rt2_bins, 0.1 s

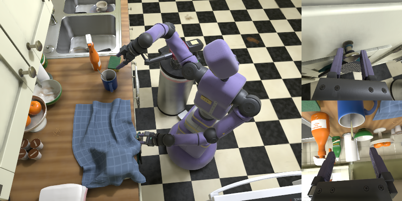R 304 -443 386, 50 -52 -69, 72 69 0, 68. L 440 -201 31, 40 -80 -44, -89 -45 0, 32. Camera 740 97 1155, -41 -31 -86, -64 77 2

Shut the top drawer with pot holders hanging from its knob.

0 128 128 128 128 128 128 0 128 128 128 128 128 128 254
